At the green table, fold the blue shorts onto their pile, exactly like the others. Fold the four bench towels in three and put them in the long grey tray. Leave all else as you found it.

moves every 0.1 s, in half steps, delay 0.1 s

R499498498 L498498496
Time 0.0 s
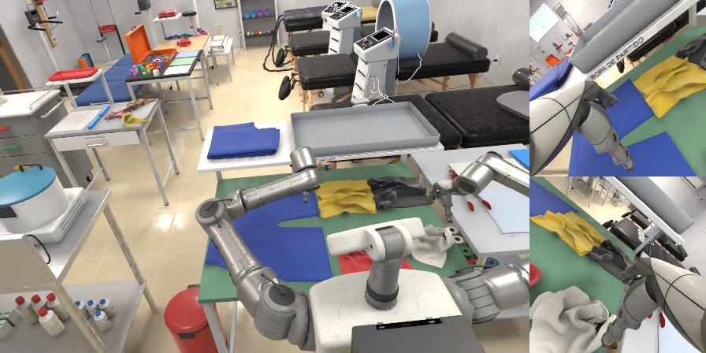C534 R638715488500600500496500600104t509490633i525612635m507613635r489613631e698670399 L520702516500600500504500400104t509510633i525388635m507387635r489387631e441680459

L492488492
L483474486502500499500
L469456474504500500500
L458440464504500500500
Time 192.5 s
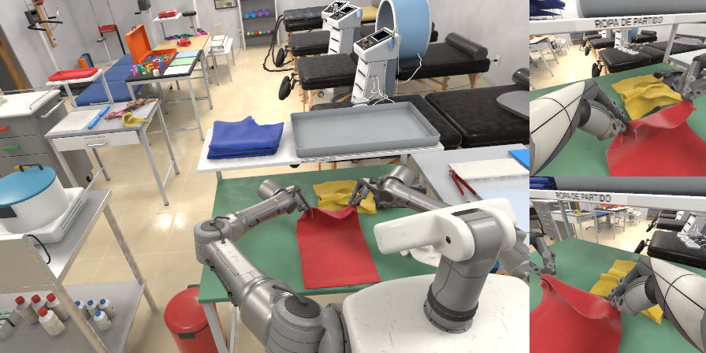C534 R567725516450586493484499599000t518547634i526552635m509557637r489551632e648689421 L519725514550586495490500400000t517457634i527445636m504449633r489449632e448661415

R498510466503484488500t504533482 L502508466503518512500t505464481
R496514467503482488500t504533482 L502514466503518512500t505464481
R496516467501482488500t504533482 L501518467501518513500t505464481
R497518469501482488500t504533482 L501520467501518513500t505464481e501492502
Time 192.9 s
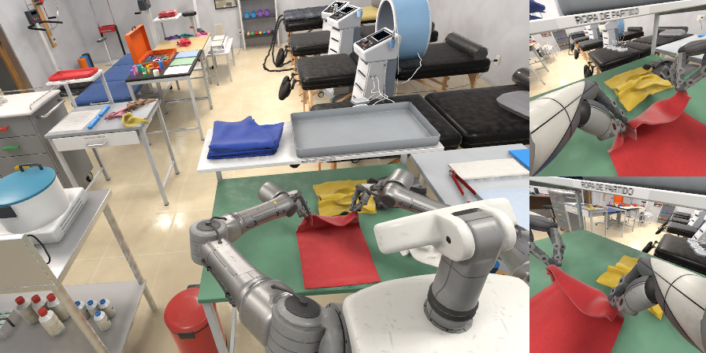C534 R567728509459591489472499596000t518547634i526552635m509557637r489551632e651688420 L519728508541591491477501403000t517457634i527445636m504449633r489449632e445661414

R500520470504482489500t504533482 L501520469503516512500t505464481
R500522470504482489500t504533482 L503520468503516512500t505464481
R498522470504484489500t504533482 L504522470503518512500t505464481
R498526470506484489500t504533482 L506526469503518512500t505464481
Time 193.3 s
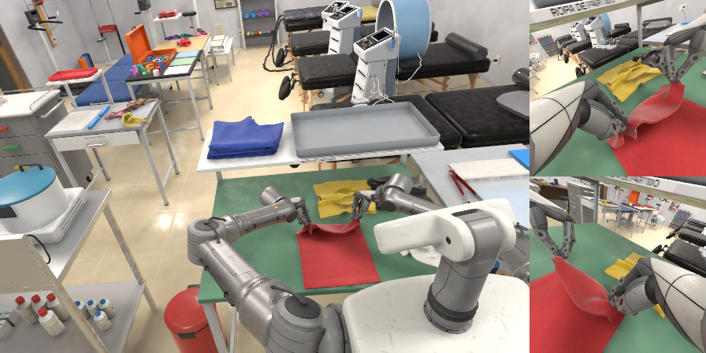C534 R567733503469594487460500592000t518547634i526552635m509557637r489551632e652689419 L519733501532594489465500406000t517457634i527445636m504449633r489449632e444660413

R499528472506484489500t504533482 L505528472505516511500t505464481
R499530474506482489500t504533482 L505530472506516513500t505464481
R500528476504484489500t504533482 L504528474505516511500t505464481
R500524480505488491500t504533482 L504524480504512509500t505464481
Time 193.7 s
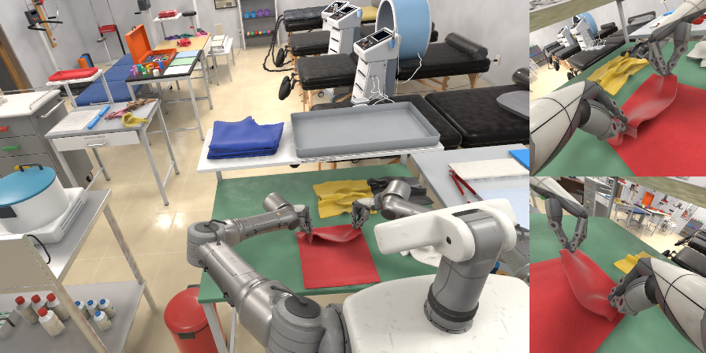C534 R567739497478597488449499586000t518547634i526552635m509557637r489551632e653690418 L519739496522597489454500411000t517457634i527444636m504449633r489449632e444662413

R501516487504492494500t504533482 L503516488502508505500t505464481
R501506493501496497500t504533482 L503508492t505464481
Rt504533482 L500500496t505464481
Rt504533482 Lt505464481
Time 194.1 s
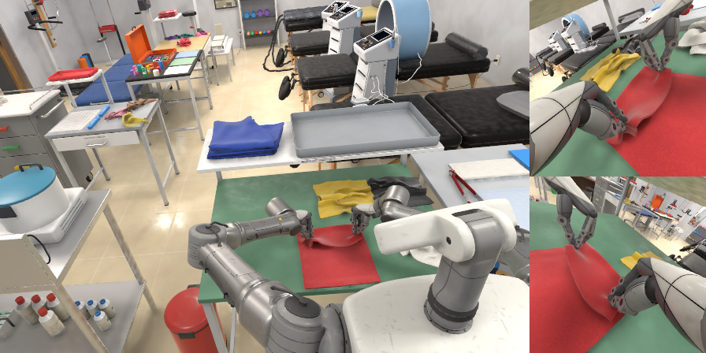C534 R567742495482598488445500583000t518547634i526552635m509557637r489551632e653691417 L519743494518598489449500414000t517457634i527444636m504449633r489449632e444663413

R499498498t504533482 Lt505464481
Rt504533482 Lt505464481
R500500496t504533482 L501500497501500502500t505464481
R500504496502498499500t504533482 L500504496501502502500t505464481
R499508494503496497500t504533482 L500508491503504503500t505464481
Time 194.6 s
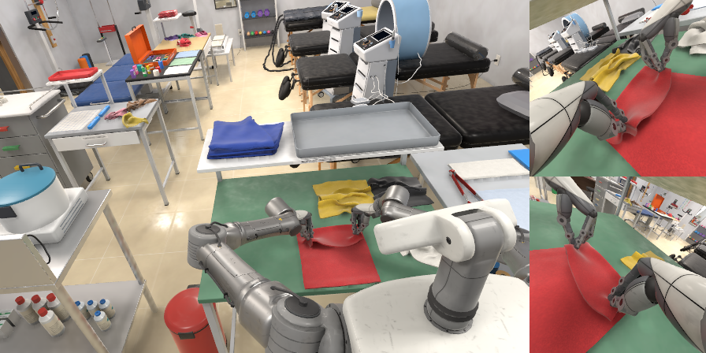C534 R567743495483598488445500583000t518547634i526552635m509557637r489551632e653691417 L519743494517598489449500414000t517457634i527444636m504449633r489449632e444663413

R496512491502496495500t504533482 L500512489504506505500t505464481
R495516489502494495500t504533482 L500516489502506505500t505464481
R497518488505494496500t504533482 L500518489502506505500t505464481
R498516490505494496500t504533482 L500516489504506505500t505464481
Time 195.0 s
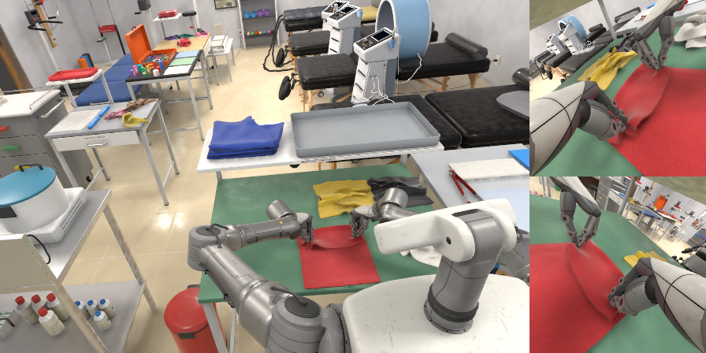C534 R566746494486599490441500581000t518547634i526552635m509557637r489551632e653692417 L519746492514599491446500416000t517457634i527444636m504449633r489449632e444665412

R499512492503496497500t504533482 L499512492503504503500t505464481
R498506495501496497500t504533482 L499508494501502502500t505464481
Rt504533482 L500504496501502502500t505464481
Rt504533482 Lt505464481
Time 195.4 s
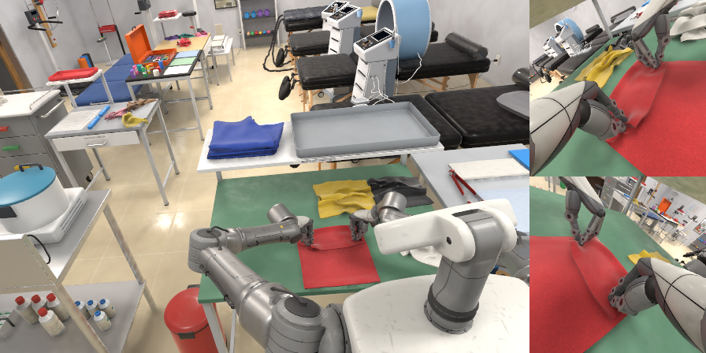C534 R566748493489599491439500579000t518547634i526552635m509557637r489551632e652693417 L518749491512599492444500417000t517457634i527444636m504449633r489449632e444666412

Rt504533482 Lt505464481
Rt504533482 Lt505464481
R501500497t504530484i493482491m497486493r500501500 Lt504467483i493521491m501506497r500499500
Rt501514493i497494497m498498496r499509501 L498498496t501483492i496507496m502497500r500492501
Rt498491499i499512500m499512498r500517501 Lt498507499i499490500m502482502r500482501
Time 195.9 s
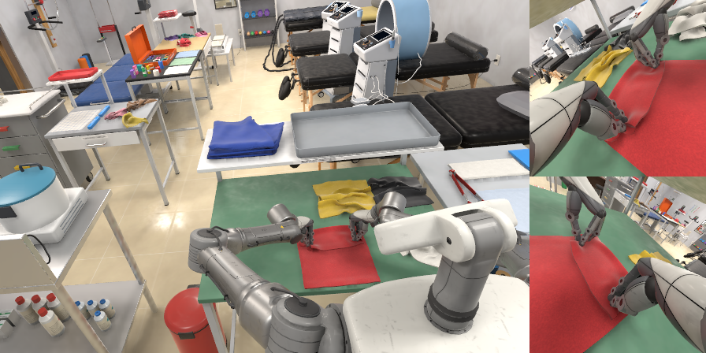C534 R566748493489599491439500579000t518547633i527553635m509557637r489554632e652693417 L518749491511599492443500418000t517457634i526444636m505448634r489446632e444666412

Rt496477501i500519500m498518498r500526501 Lt497519500i499482500m502479502r500478500
Rt496475502i500521501m498519500r500517500 Lt496522501i499482499m501481502
Rt498486501i499515500m499511500r500508499 Lt498514501i499486499m501487501r500491499
Ri499506500m500504500 L501498497t499504500i499495499m500494500
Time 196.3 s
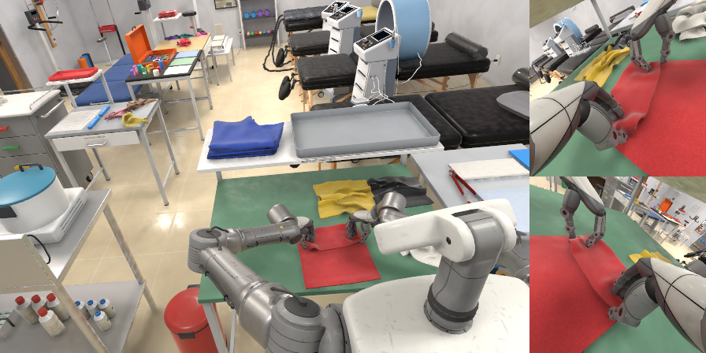C534 R566749492489599491439501579036t514524634i525575636m506577635r489577632e652693417 L518749491511599492443500418036t514476634i525423636m507425635r489425632e444666412

Rt500501500m500500501 Li500500499m500498500
R501498497m500499500 Lt500499500i500502500
Rm500499500
hold
R503496497 L500498496
R505496496 L498496495
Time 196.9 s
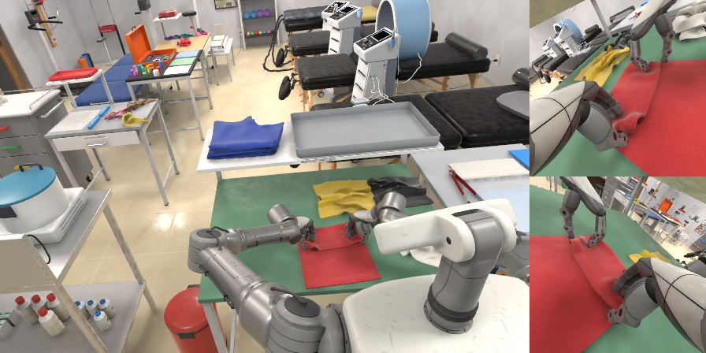C534 R566749492489599491439500579036t514525634i525576636m507577635r489577632e652693416 L518749491511599492443500418036t514476634i525424635m507423635r489423631e444666412

L498496495
R502496495 L498496495
R502496495
R504496494 L499496494
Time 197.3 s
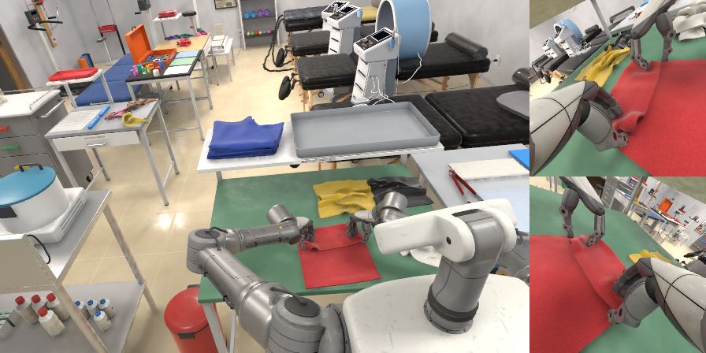C534 R567748492489599491439500579036t514525634i525576636m507577635r489577632e653693416 L517748491511599492443500418036t514476634i525424635m507423635r489423631e443666411

L499496494
R503496497
R503496497 L498498495
R505496496
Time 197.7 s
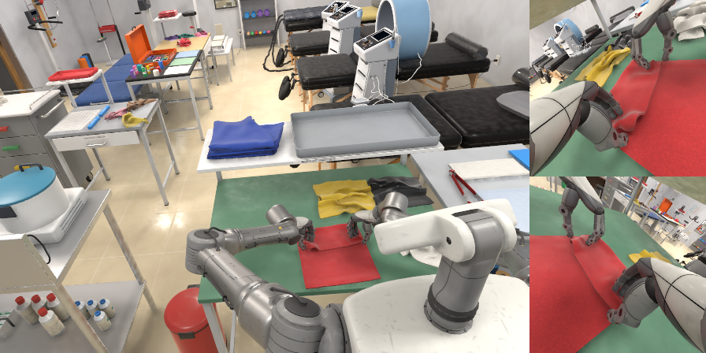C534 R568748491489599491439500579036t514525634i525576636m507577635r489577632e654693416 L517748490511599492443500418036t514476634i525424635m507423635r489423631e443666411

L499496494
R503498497 L500496496
hold
hold
hold
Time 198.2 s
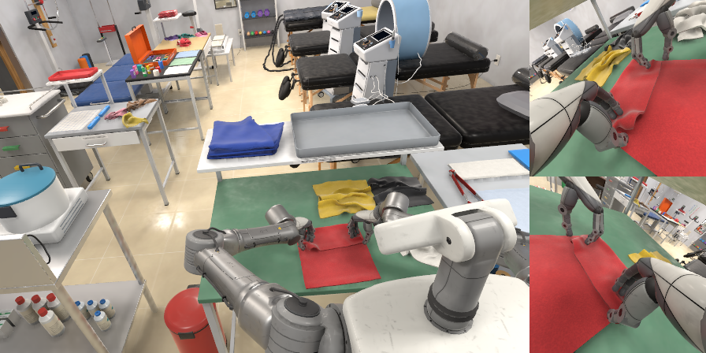C534 R568748491489599491439500579036t514525634i525576636m507577635r489577632e655693416 L517748490511599492443500418036t514476634i525424635m507423635r489423631e442665410

R499482494502500499500 L499482494501500502500e499482503
R500466489504498498500 L497466488502502504500
R500458480505494496500 L497458479503506503500
R500462471505494496500 L499462472503506503500
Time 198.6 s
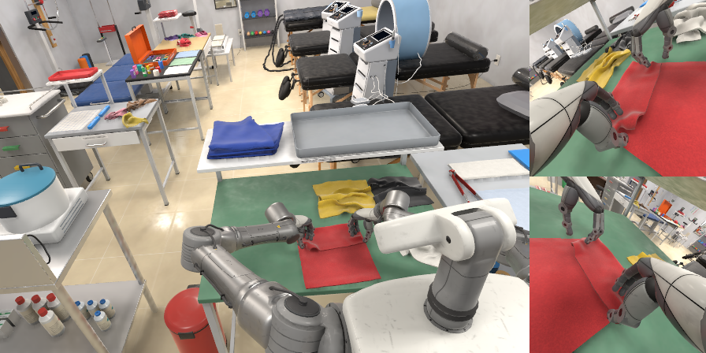C534 R568742489491599493437500578036t514525634i525576636m507577635r489577632e657691416 L516743488510599493442500419036t514476634i525424635m507423635r489423631e440661409

R501474467503494497500e515486500 L499474468502506505500
R501490462503494497500 L501490462502506505500
R500500456502494495500 L502500455503506503500
R502504451502494495500 L501502449503506503500
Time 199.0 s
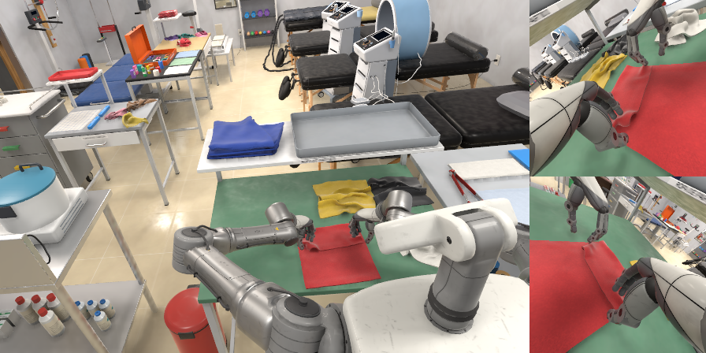C534 R568740482494600495434500575036t514525634i525576636m507577635r489577632e661690414 L516740480506600496438500421036t514476634i525424635m507423635r489423631e435660406

R500502445503494497500 L502504445502506504500
R499506439503494497500 L504506439502506504500
R501510434503494497500 L503510433502506504500
R501514428503494497500 L503512429503506503500
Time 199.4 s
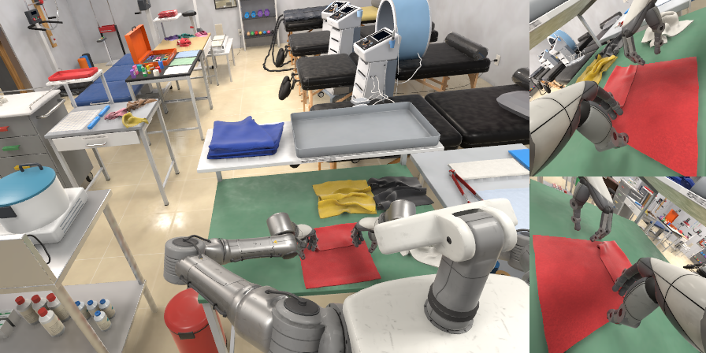C534 R568741469497600498431499573036t514525634i525576636m507577635r489577632e665693409 L516741468503600498435500424036t514476634i525424635m507423635r489423631e430663400

R501516423503492497500 L505518423503506503500
R500518421503494497500 L504520421502506504500
R500520432501496497500 L505520432502506504500
R499516448499496498500 L503516448e491510484
